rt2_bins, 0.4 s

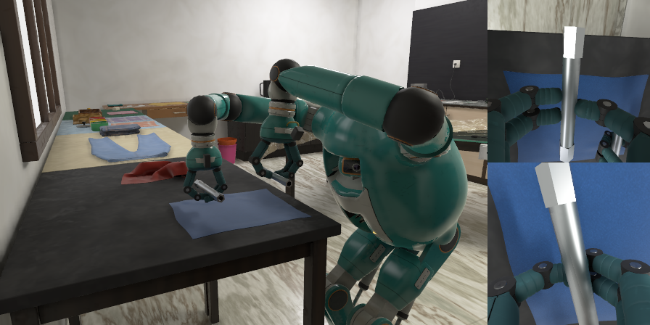R 577 1 871, 0 -1 -100, -100 9 0, 0, tips 0 -2 126, 12 1 129, -12 1 129. L 455 142 951, 14 1 -99, 99 0 14, 10, tips 0 14 128, 12 -14 130, -12 -14 130. Base. Camera 829 861 1188, -38 -90 -24, -92 39 -2

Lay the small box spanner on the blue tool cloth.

0 130 130 111 128 129 128 255 128 128 128 128 128 128 128 128 128 128 128 128 128 128 128 255 128 128 128 128 128 128 128 128 128 128 128 128
